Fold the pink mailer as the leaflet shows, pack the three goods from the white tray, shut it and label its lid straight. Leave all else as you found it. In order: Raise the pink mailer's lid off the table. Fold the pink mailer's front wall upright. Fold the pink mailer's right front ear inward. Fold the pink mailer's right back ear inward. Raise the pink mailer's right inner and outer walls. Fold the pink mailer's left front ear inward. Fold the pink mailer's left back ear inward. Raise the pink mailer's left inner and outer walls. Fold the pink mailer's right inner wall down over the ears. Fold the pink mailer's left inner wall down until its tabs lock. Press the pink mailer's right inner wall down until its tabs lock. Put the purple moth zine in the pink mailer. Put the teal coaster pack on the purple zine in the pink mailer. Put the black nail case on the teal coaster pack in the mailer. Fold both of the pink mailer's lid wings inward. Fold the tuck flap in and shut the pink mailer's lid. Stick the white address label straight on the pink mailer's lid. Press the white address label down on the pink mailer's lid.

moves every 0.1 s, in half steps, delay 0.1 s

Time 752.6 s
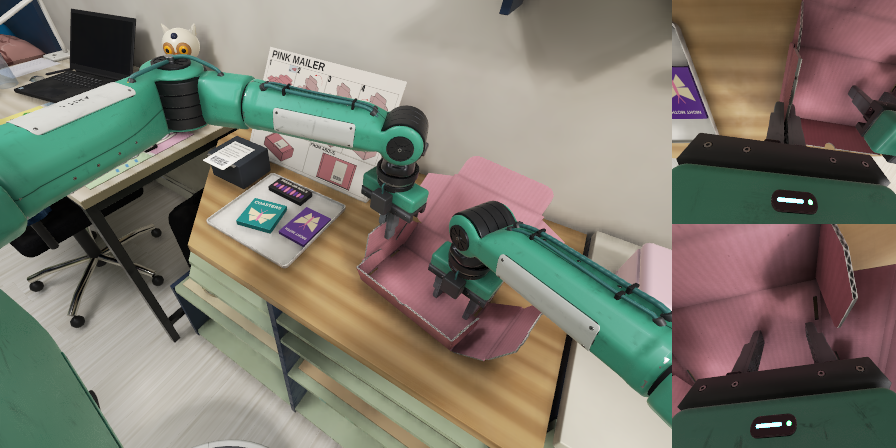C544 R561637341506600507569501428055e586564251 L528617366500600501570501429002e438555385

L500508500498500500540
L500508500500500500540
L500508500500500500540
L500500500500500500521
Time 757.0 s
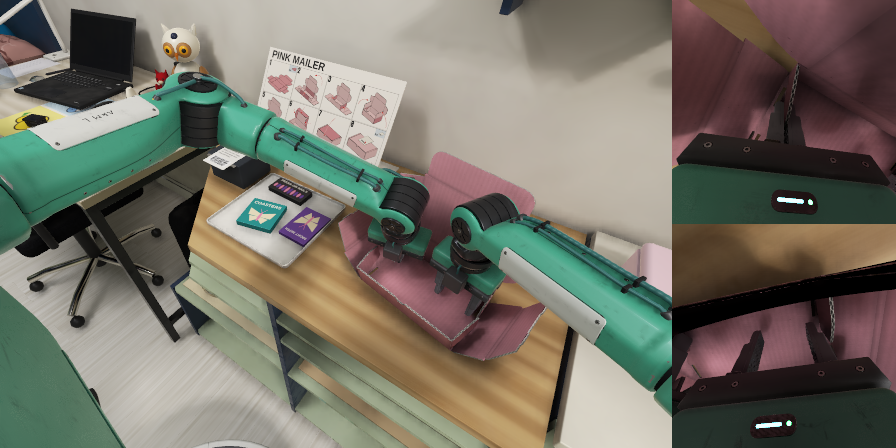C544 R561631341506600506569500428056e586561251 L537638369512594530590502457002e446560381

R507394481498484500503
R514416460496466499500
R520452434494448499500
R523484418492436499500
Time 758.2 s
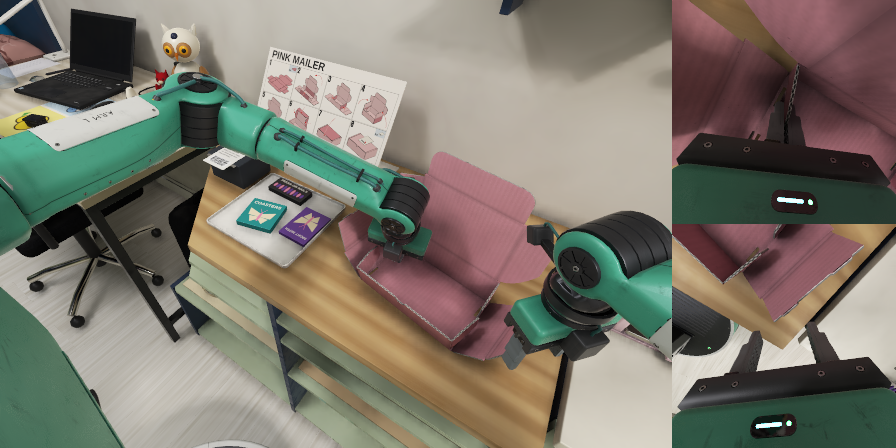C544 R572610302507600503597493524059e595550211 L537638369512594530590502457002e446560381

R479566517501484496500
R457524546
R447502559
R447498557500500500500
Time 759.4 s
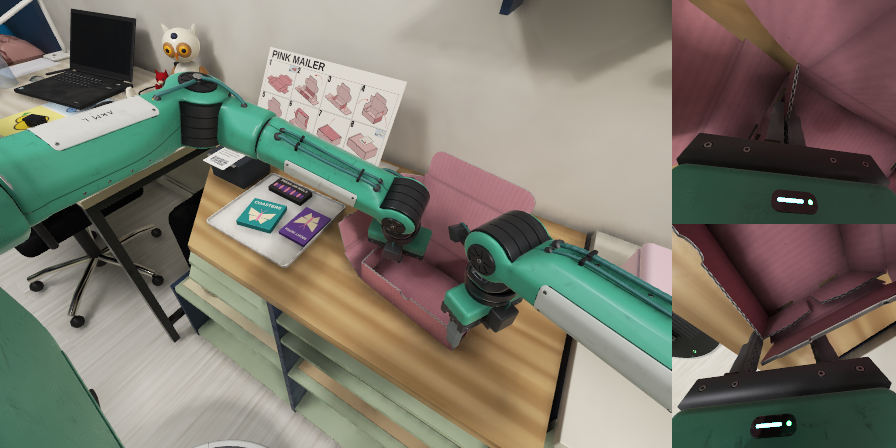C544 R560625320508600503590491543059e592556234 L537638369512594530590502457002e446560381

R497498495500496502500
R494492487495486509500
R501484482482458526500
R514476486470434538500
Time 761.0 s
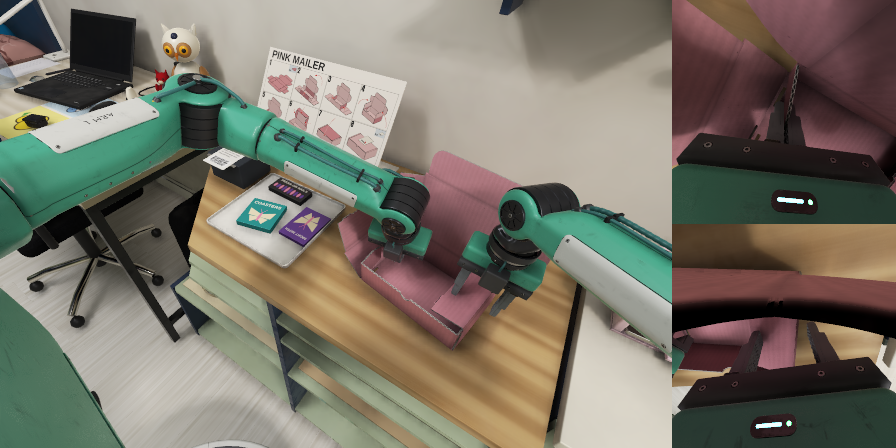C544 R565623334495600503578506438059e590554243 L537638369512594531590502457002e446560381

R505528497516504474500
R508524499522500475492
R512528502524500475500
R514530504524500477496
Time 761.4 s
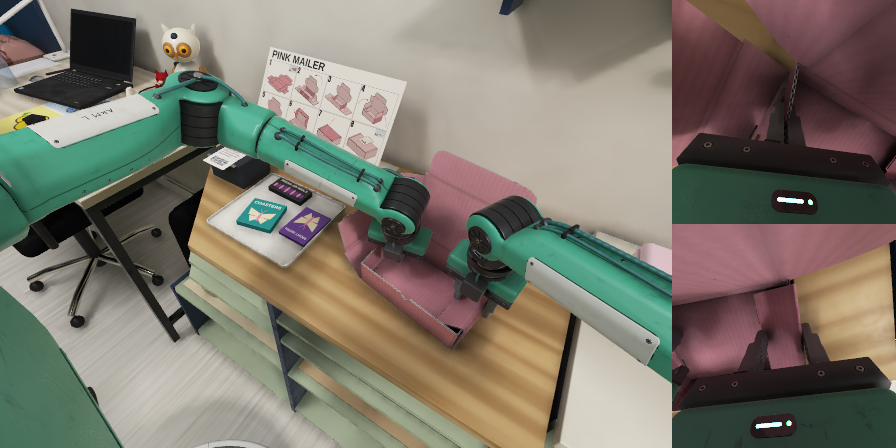C544 R566628335512599511571499430045e590554243 L537638369512594530590502457002e446560381

R516526504524500477500e504510486
R516520504522500477488
R517510505522500477500
R520502503519500479490
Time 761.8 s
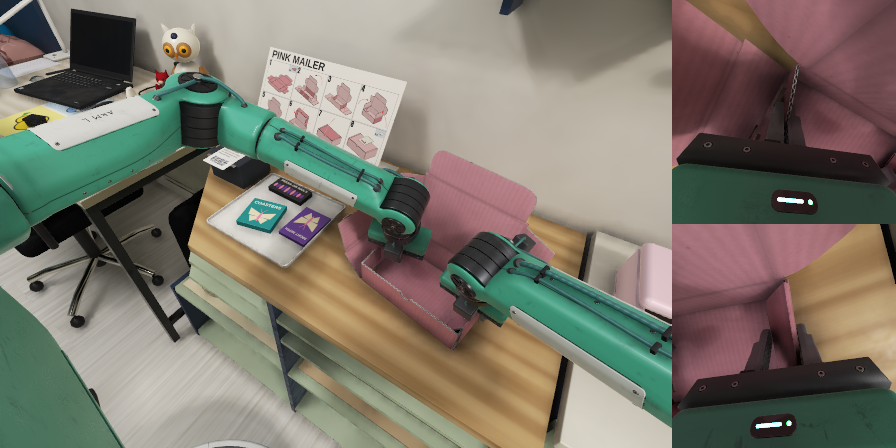C544 R569633336528592528571500430033e591556240 L537638369512594530590502457002e446560381

R522496499519500479484
R522490499517502480490
R518490503515502482491
R518490503513502482500
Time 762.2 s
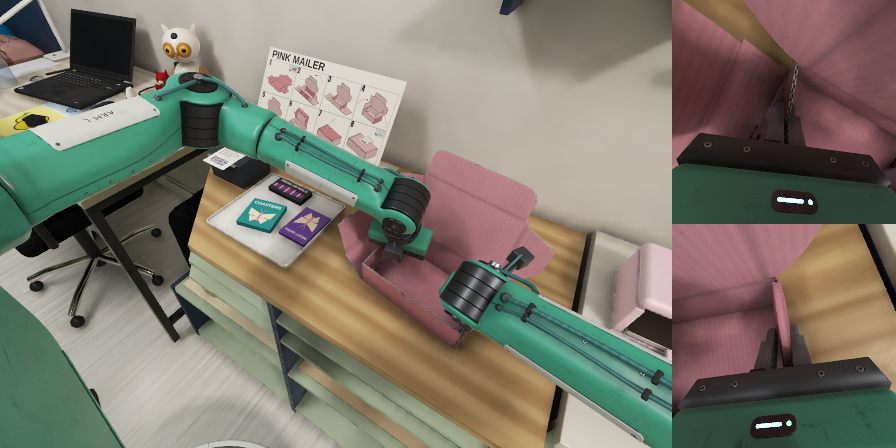C544 R572634336541581543572501430017e592559236 L537638369512595530591502458002e446560381

R514500500508502487500
R510508500503504492493e497508508
R510512500501504494493e499502506
R508512499501504496494
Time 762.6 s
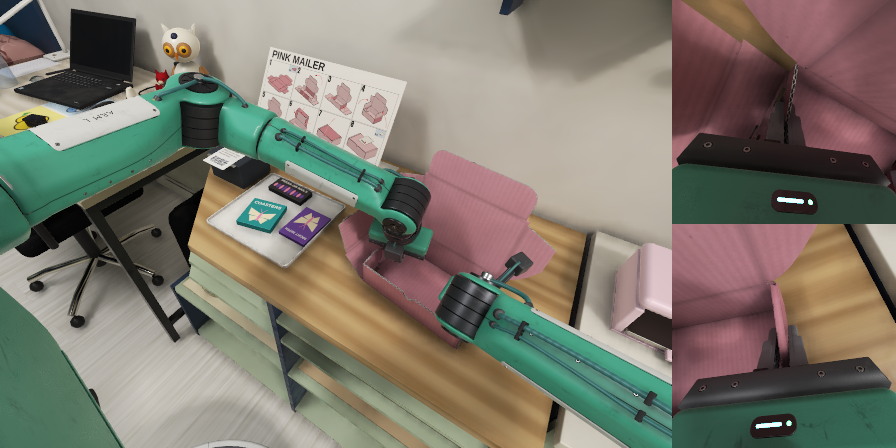C544 R573633336545575548572501431012e592560235 L537638369512594531591502458002e446560381

R508510501499504496495
R508512501499504494495
R508520501
R508530501501504496500
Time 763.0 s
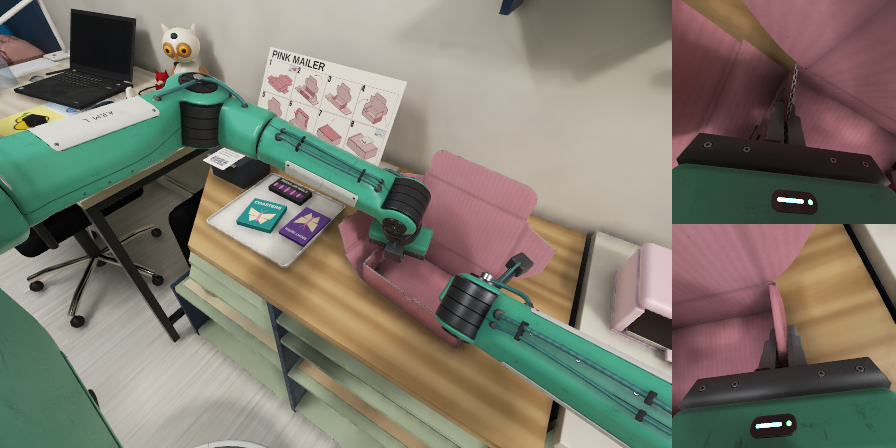C544 R573633336545575548572501431009e592560235 L537638369512594531591502458002e446560381

R508542501
R508550501
R506552501
R506552501
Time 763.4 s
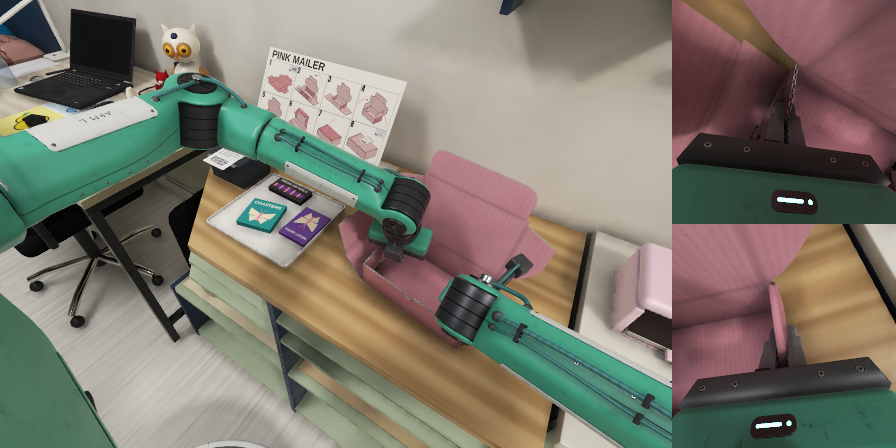C544 R573633336546575548572501431009e592561235 L537638369512594531591502458002e446561381

hold
hold
hold
R508548501501502496510
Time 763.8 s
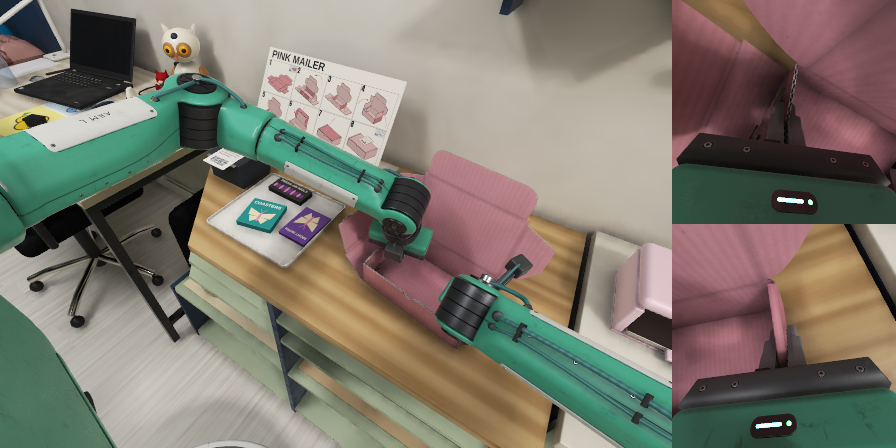C544 R573634336545575548572501431009e592561235 L537638369512594531591502458002e446561381

R508548501501502496505
hold
hold
hold
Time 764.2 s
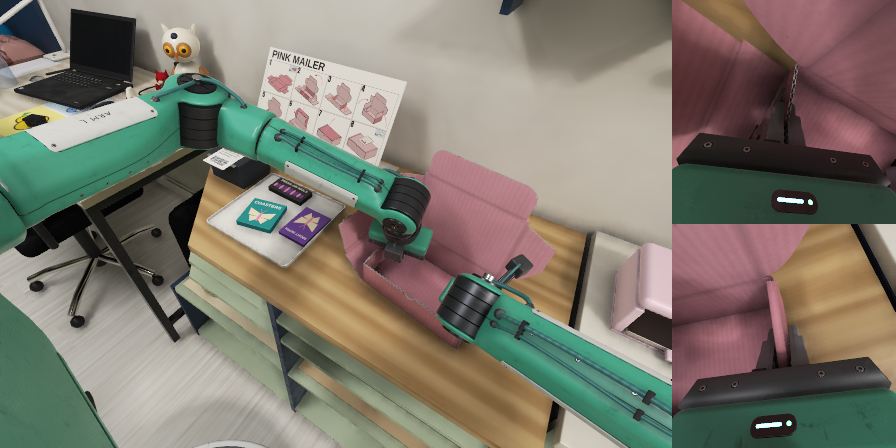C544 R573635336543577547572501431014e592561235 L537638369512594531591502458002e446561381

hold
L492510501497504504520
L492500501
L498498498
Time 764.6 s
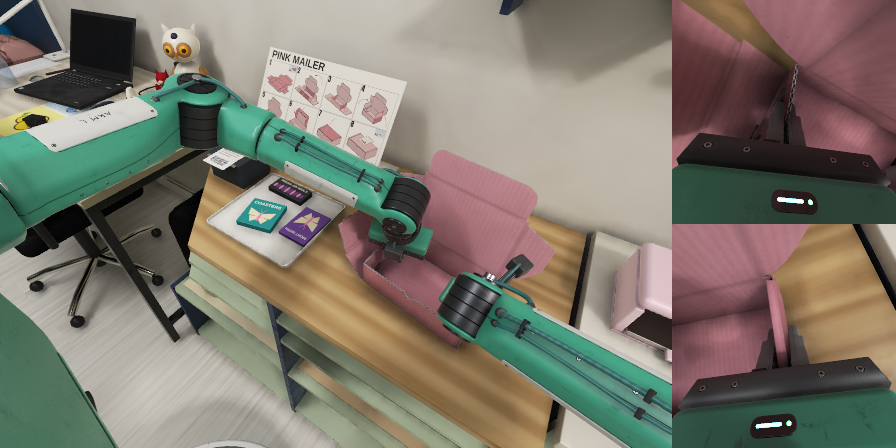C544 R573635336543578546572502431014e592561235 L536638369511595530591503458012e446561381

L500490500
L494450499
L488406500e484446512
Re495528509 L479388505495506503500e471434516
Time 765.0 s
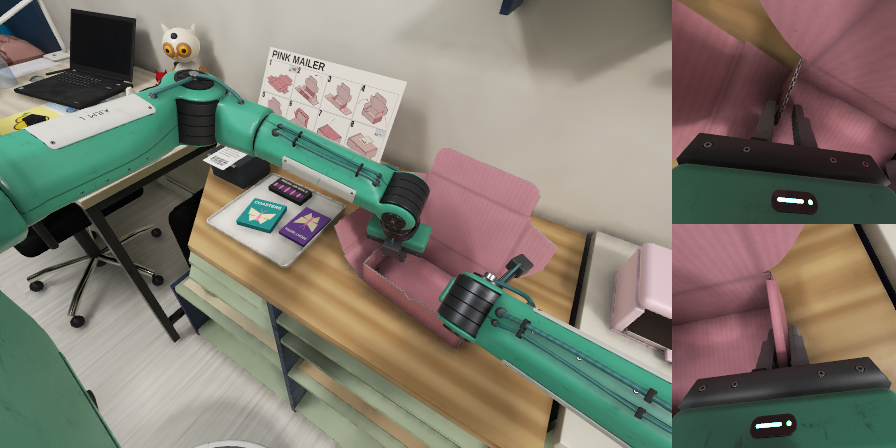C544 R573635336543578546572502431014e592561235 L535634369511595529590503457022e444558382

L466396511487514508500e457446520
L444414524473528516500e433462526
L422438537464540521536e421480528
L411460553467536519500e413494527
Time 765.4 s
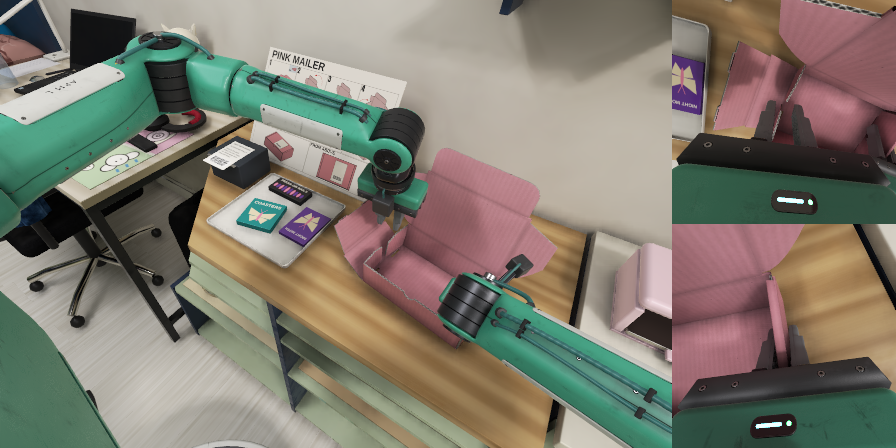C544 R573635336543578546572502431014e592561235 L528612371508598519585503447022e435547386

L409482565476526514500e413504523
L416508574487514508500e418508518
L426532572
L452568547
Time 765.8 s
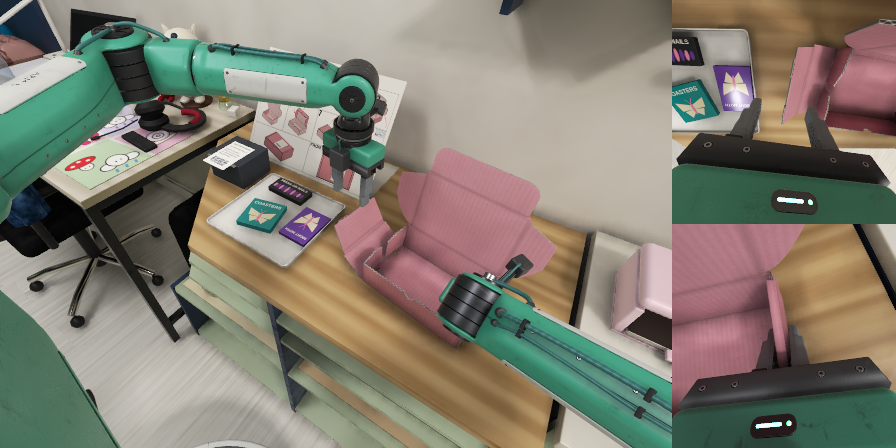C544 R573635336543578546572501431014e592561235 L508607384500600500572500431058e416546391

L483594518
R512538502506504489500 L519570485
L542528462
L554502452e556498490
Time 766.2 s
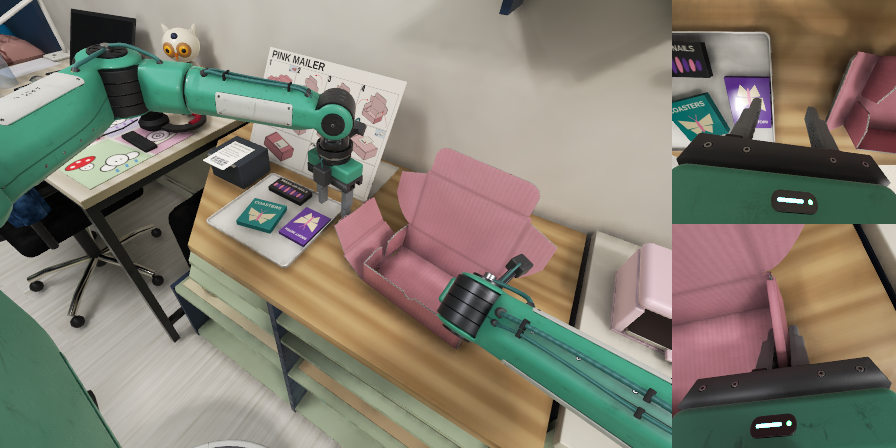C544 R573635336543578546572501431014e592561235 L502621390500600500572500431058e412554392

L554498450500500500510e558496489
L552494449e554492488
L553492447500500500512
L552492451
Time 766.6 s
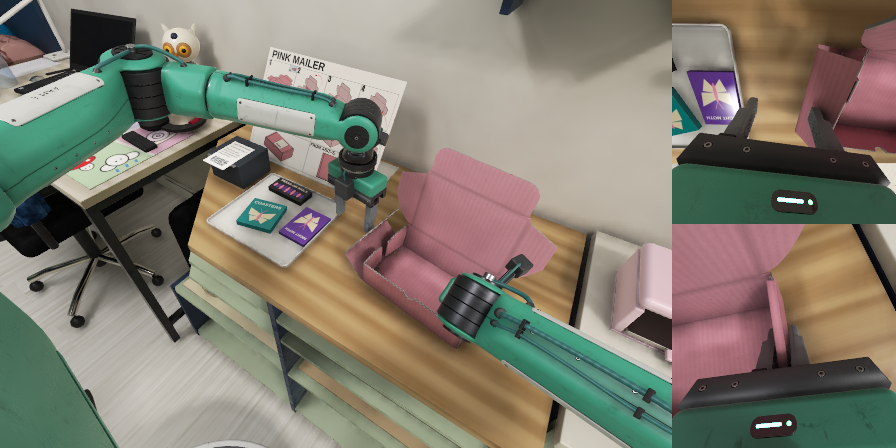C544 R573635336543578546572501431014e592561235 L514621378500600500572500431068e423553390

L552500451
L550514451
L547524457
L534530475507502493500
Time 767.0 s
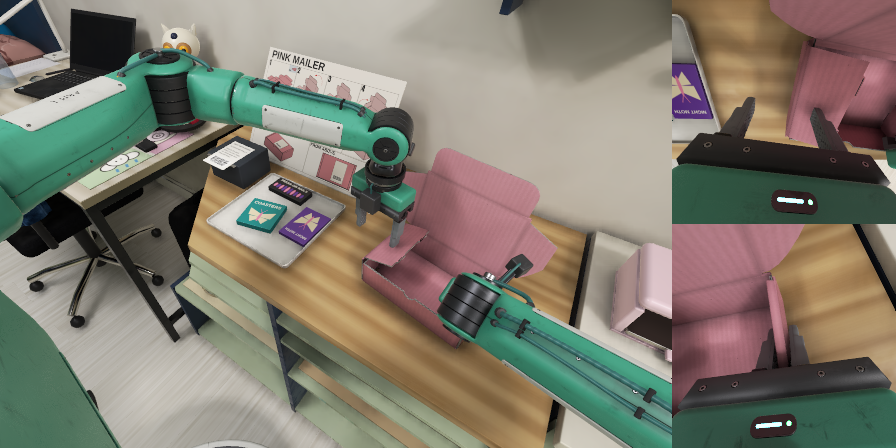C544 R573635336543578546572501431014e592561235 L524620369500600500572500431074e435554386

L521534497517500484488
L511538508521500479500e489506504
L510542514524500477483e485506506
L510540514524500477500
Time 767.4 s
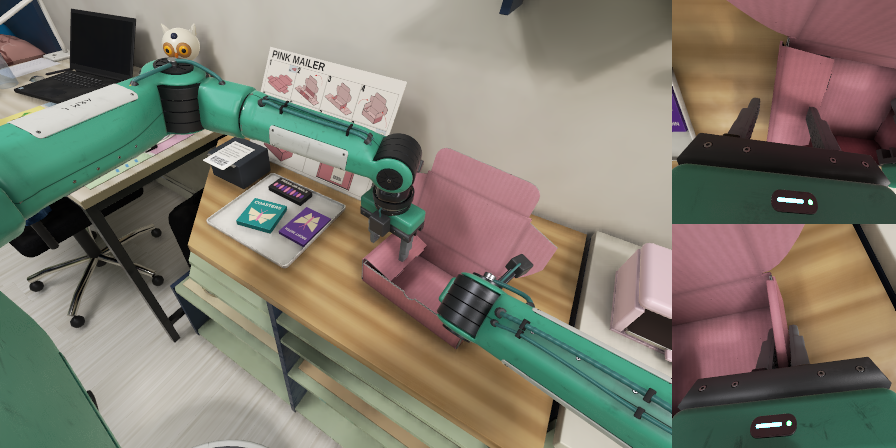C544 R573635336543578546572501431014e592561235 L530626365508599508572500431062e438556385

L510538516524498477494
L508532513524498477500
L508524513524500477488
L506514515523500479500
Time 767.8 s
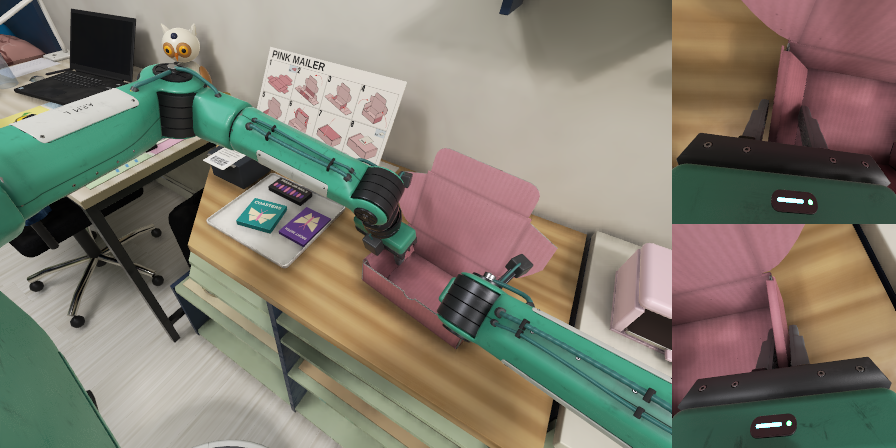C544 R573635336543578546572501431014e592561235 L533634367526593527572500431040e435559386

L501504518521500481486
L499496518519500483500e485500506
L501494518517500484491
L501494518516500486494
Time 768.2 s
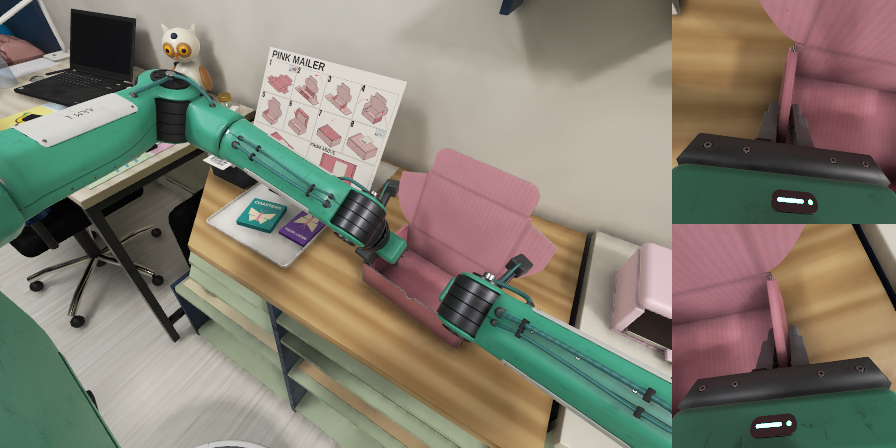C544 R573635336543578546572501431014e592561235 L533635369538584539572499431016e433561387

L502496516514500486500
L500504514509500491500
L498514512505500497490
L497516510
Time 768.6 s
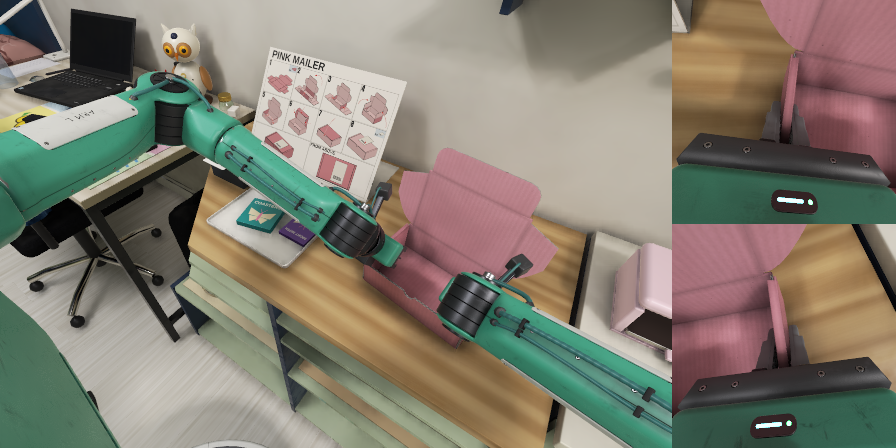C544 R573635336543578546572501431014e592561235 L534634371546575548572500430010e431563387

hold
L497516510498500502500
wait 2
L497518510
L497526510
L497536510
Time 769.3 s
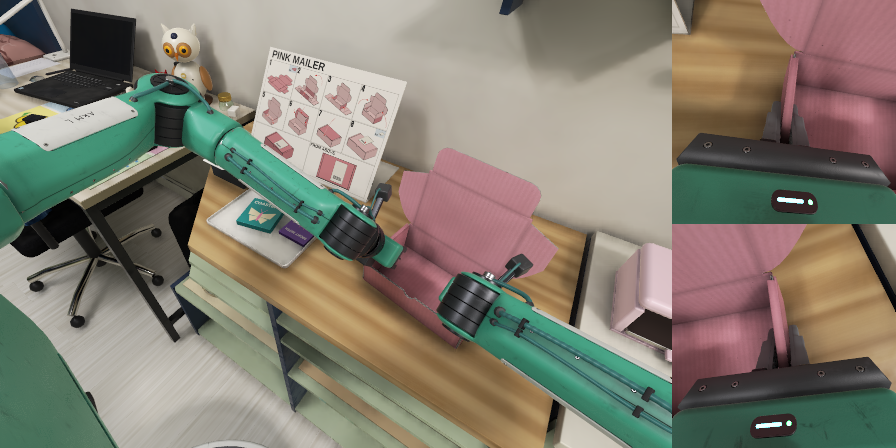C544 R573635336543578546572501430014e592561235 L534634371547574549572500431009e432563387

L495548509
L495556509e501524496
L495556509e501522496
hold
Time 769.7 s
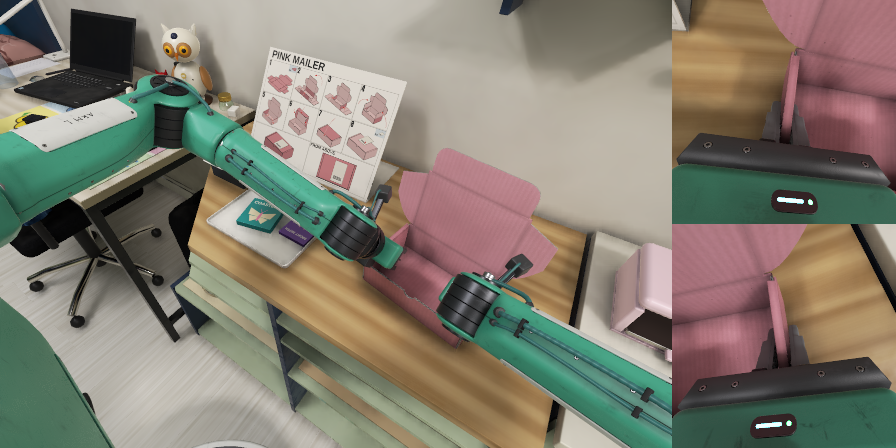C544 R573635336544577546572501430014e591561236 L534635371546575548572500431010e432564387

hold
hold
L496548512502500498510
L496548512502500498505
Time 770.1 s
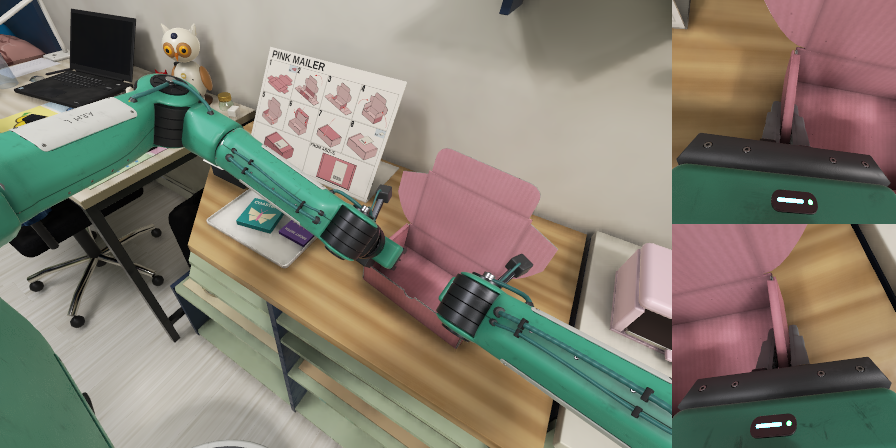C544 R573635336543577546572501430014e591561236 L534636371546575548572500431009e432564386

hold
hold
hold
hold
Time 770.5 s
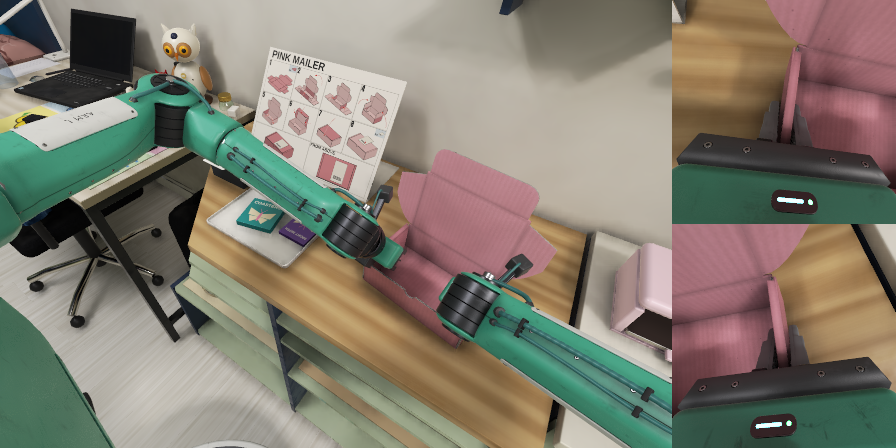C544 R573635336543577546572501430014e591561236 L533637371544577546572499431014e432564386

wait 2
R510524502506502489518 L500524512509500493518
R508504501 L498504512
R503462496e503484494 L493460505e485478508
R497420491505498491500e507458483 L484416502507504495540e476450512
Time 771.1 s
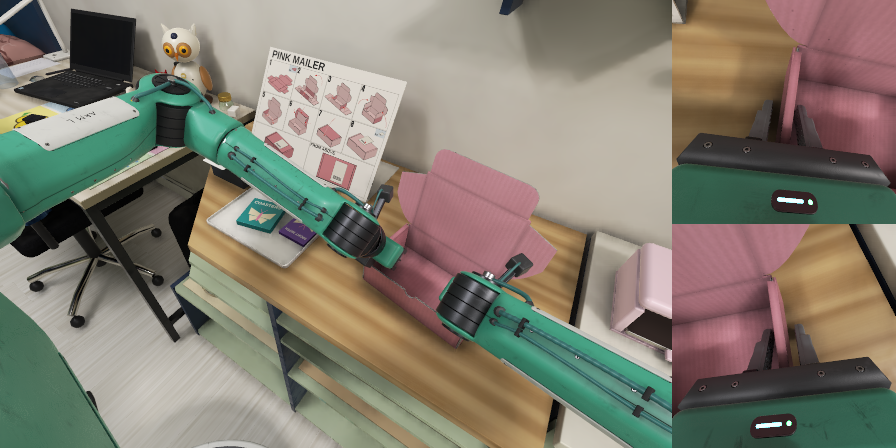C544 R573634336544577546572500430032e592561235 L533636371544577546572500431032e432563387

R497396481501484496500e511438457 L464404498503522505540e448432520
R505402470492466501500 L443426505501540518540
R519428469483452505500 L430464520499554530538
R527452468478442509500 L429492528497560534500
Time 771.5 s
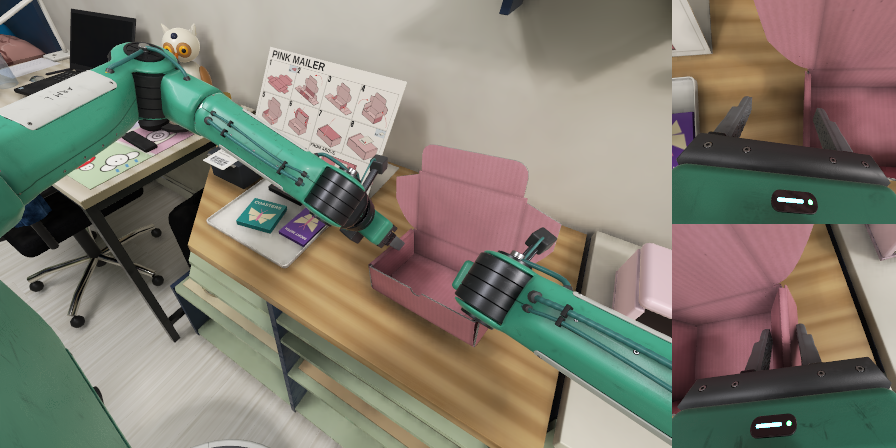C544 R573619333542577549577499436032e594549226 L528622372546578543565503424082e422550390

R531462468478438511500 L426504531497562536500
R529460468480436513500 L424502533496564538500e437458502
R527460472486434512500 L422500533496562538500e452462499
R527464480490434511503 L422500533497562536500
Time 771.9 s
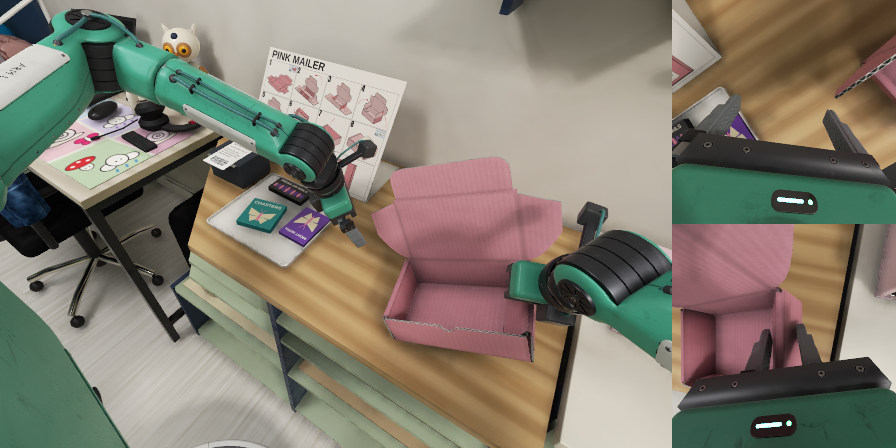C544 R579608326515586549597497474033e594540210 L513619378539589522523514404110e405540392

R527468494497434508500 L422500533496562538500
R527472506505432509500 L420500534496562538500
R526476518515434510500 L420500534496562538500
R524478528521436509500e503530533 L426500533497558536500
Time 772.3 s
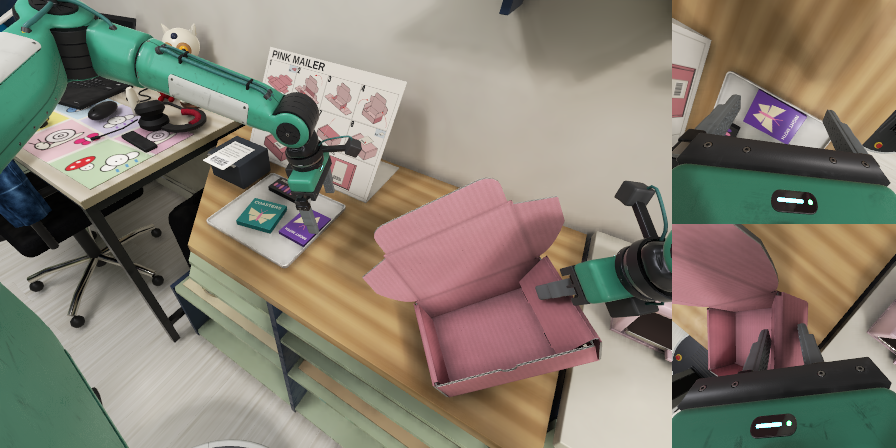C544 R586600324487588546597503523036e594542206 L496619385519598505474510404110e396537392

R525478532523438508500 L453498519499536522500
R523480532523442508500
R511488518515462506500 L496500499
R501496504
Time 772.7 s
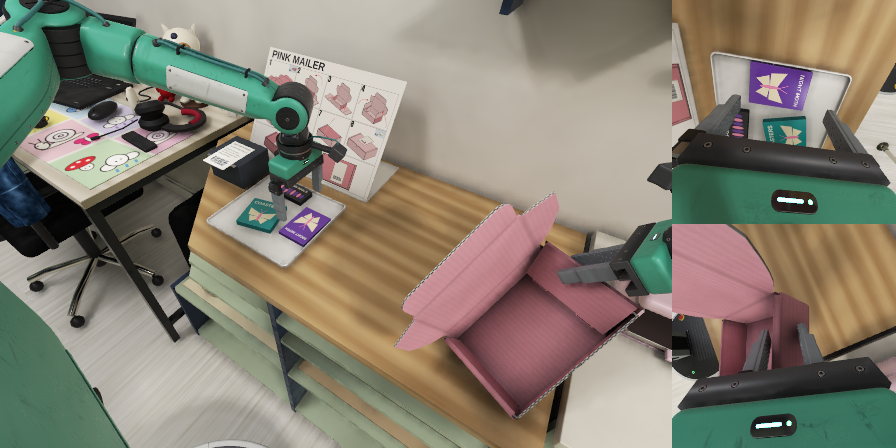C544 R592594331457578545573501568036e595549215 L484619391501600500443500418110e394536391

hold
hold
hold
hold
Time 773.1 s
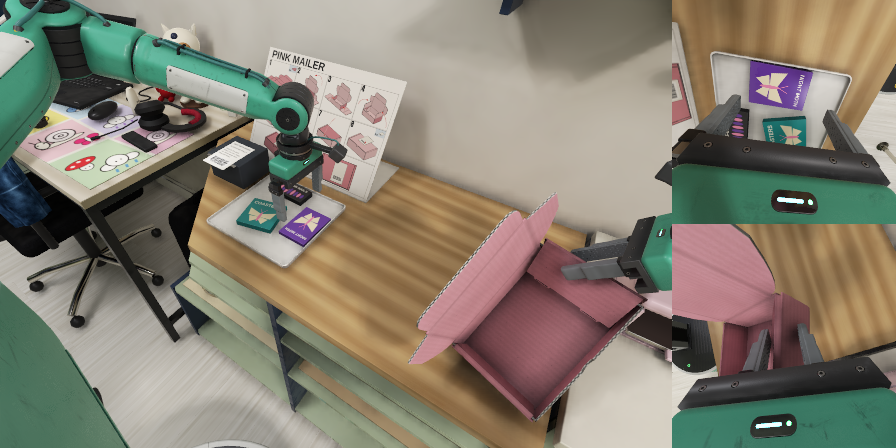C544 R593594331453577544569500573036e595550217 L484619390500600500443500418110e394536391

hold
R498500498
hold
hold
hold
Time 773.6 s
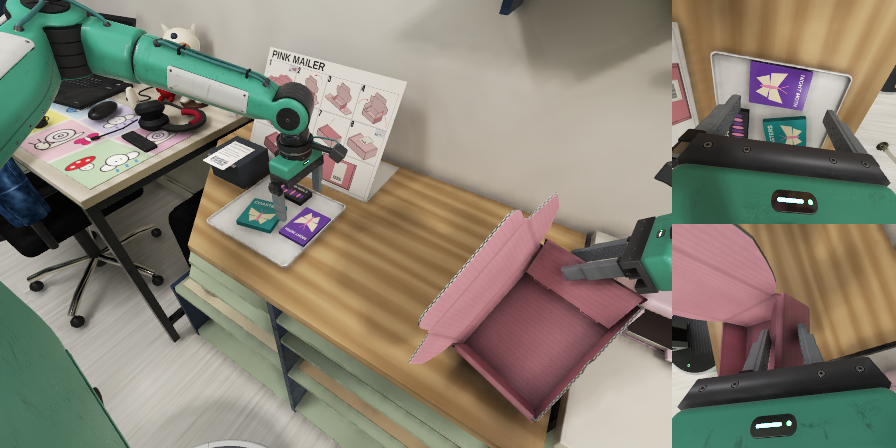C544 R593594331454577544569500573036e595550217 L484619391500600500443500418110e394536391

hold
R496500499507502493497
R496502499514504488494
R496502497517504484500
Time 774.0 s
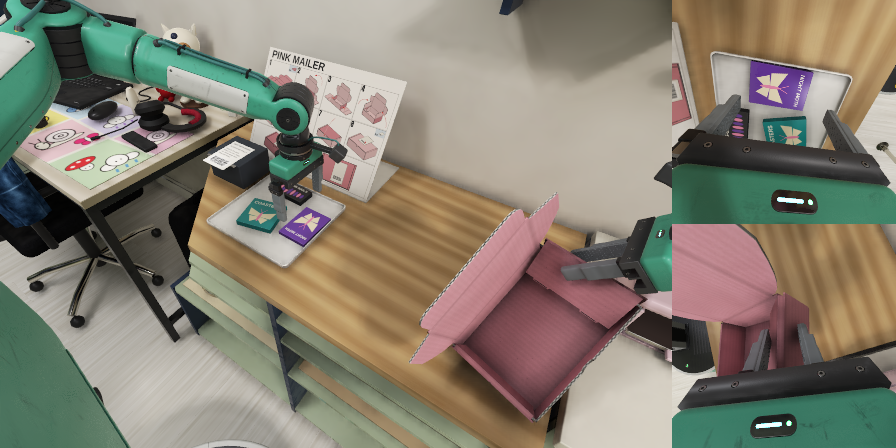C544 R593594331455577545569497572036e595550215 L484619391500600500443500418110e394536391

R498502498519506481494e500500464
R498504500524506477500
R498504500526506478493
R498506500524506477500
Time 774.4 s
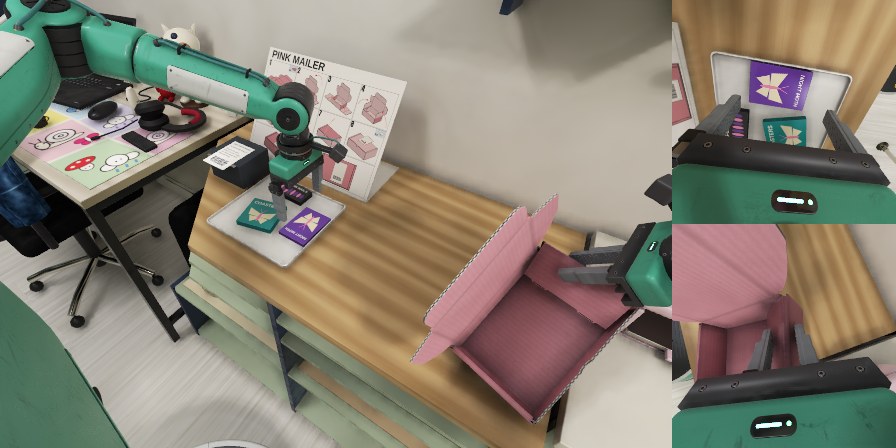C544 R593595331468575558570477568028e595550207 L484619391500600500443500418110e394536391

R498504502524508477495
R498504502524506477500e498500471
R498502500523506479495
R498500500519506483500
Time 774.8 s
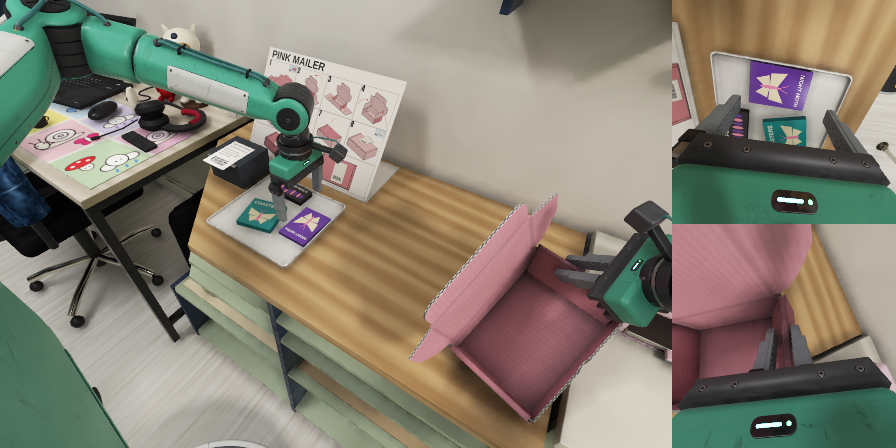C544 R593596332484567572567454558019e594551199 L484619390500600500443500418110e394536391

R498502500514504486500
R498502500509502491500
R498500500
hold
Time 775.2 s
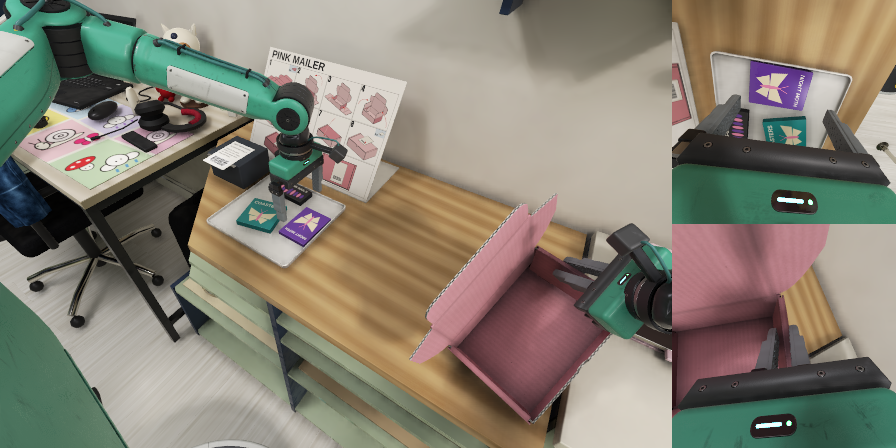C544 R592597332492560579564442551015e593552195 L484619390500600500443500418110e394536391

R498498500500500500493
R498498498500500500493
R498498498500500500495
R498498498500500500495
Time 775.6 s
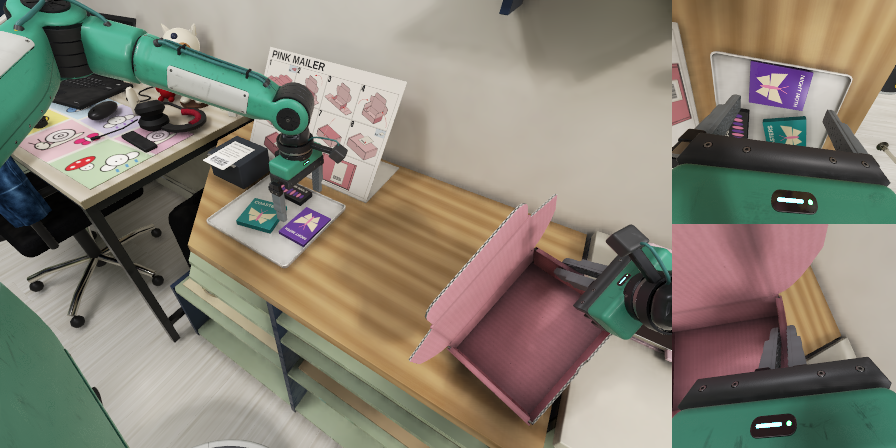C544 R592597332492560580564441550009e593552195 L484619391500600500443500418110e394536391

hold
R498500500500500498500
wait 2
R496502499500508500500
R492506501497516504500
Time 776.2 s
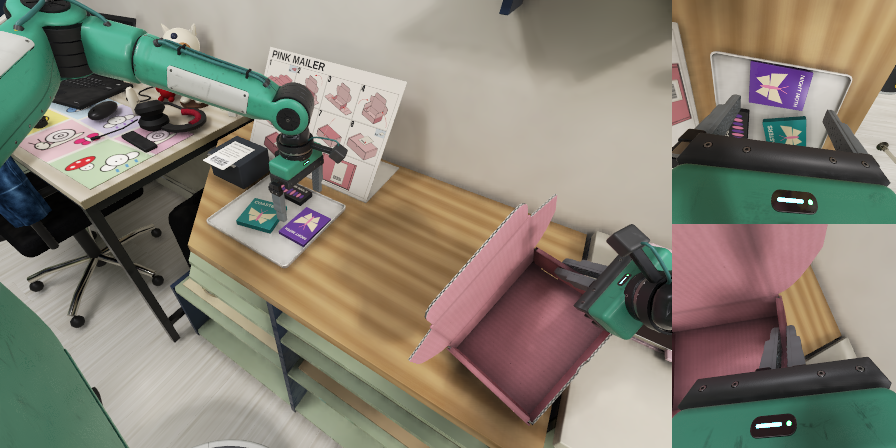C544 R593597332492560580564442550008e593552195 L484619390500600500443500418110e394536391

R490506502497520504500
R488506502497522504500
R488508502497526504500
R487508504497528504500
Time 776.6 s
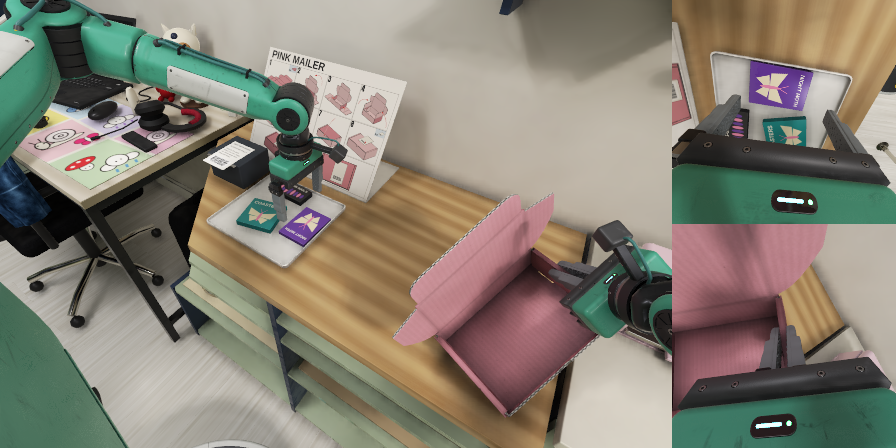C544 R591599332500562579572446542008e594551196 L484619391500600500443500418110e394536391

R487506504499530504500
R486506502499532504500e503508523
R484508502499534504500
R483508504499534506500
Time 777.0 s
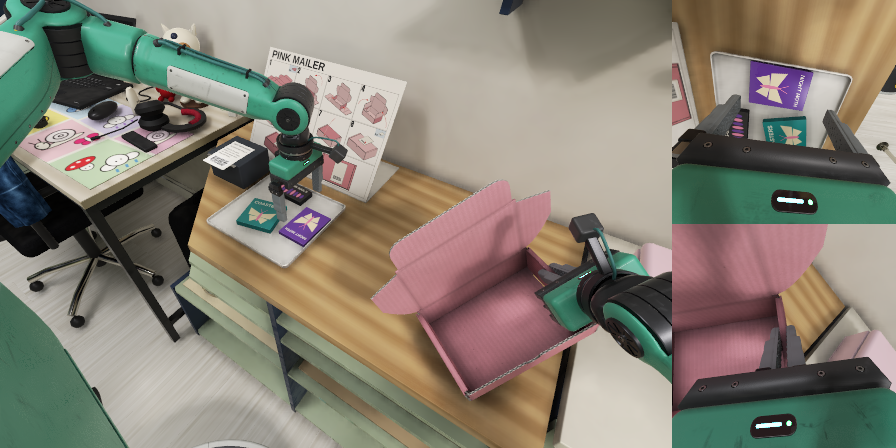C544 R588601333514564576582450527008e594553200 L484619391500600500443500418110e394536391

R486510502501534506500
R482512501501536508500
R482512501503538509500
R482512501503538507500
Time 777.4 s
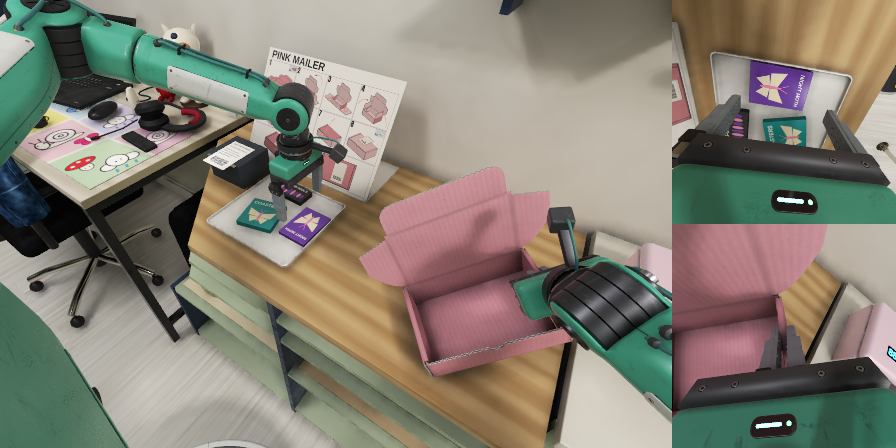C544 R584603333529566569590456505008e595556206 L484619391500600500443500418110e394536391

R482514501503536507500
R482514501503536507500
R482514501505536507500e497518548
R482514499505534507500e495516548
